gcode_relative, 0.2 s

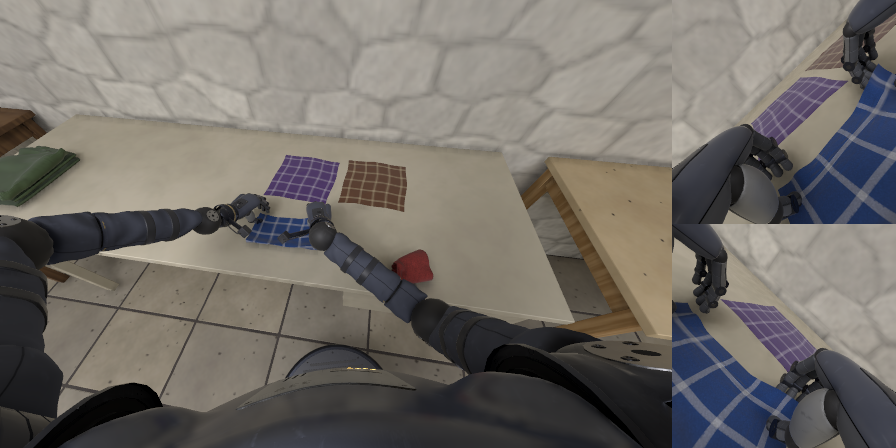R 581 28 822, 32 3 -95, 94 8 32, 26, tips 15 25 124, 21 66 125, 4 66 125, -13 66 121, -28 69 109. L 625 209 822, 27 -16 -95, -81 49 -32, 26, tips 15 -25 124, 21 -66 126, 4 -66 125, -12 -67 121, -28 -68 109. Base. Head -5 55. Camera 121 -6 1452, 57 -5 -82, -9 -100 0

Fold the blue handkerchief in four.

T1 G91 G1 X6.4 Y-0.3 Z3.5 A0.3 B-1.8 C0.0 S38.6
T1 M100 (thumb) 0.3 -4.1 -0.3
T1 M100 (index) 0.0 2.5 0.0
T1 M100 (middle) 0.0 2.0 0.0
T1 M100 (ring) -0.1 2.0 0.1
T1 M100 (little) 0.0 3.5 0.0
T2 G91 G1 X5.6 Y-2.8 Z3.8 A-1.1 B-1.7 C0.0 S39.0
T2 M100 (thumb) -0.9 3.1 0.1
T2 M100 (index) 0.0 -2.5 0.6
T2 M100 (middle) 0.0 -2.4 0.1
T2 M100 (ring) 0.0 -2.5 0.0
T2 M100 (little) 0.0 -2.4 0.0
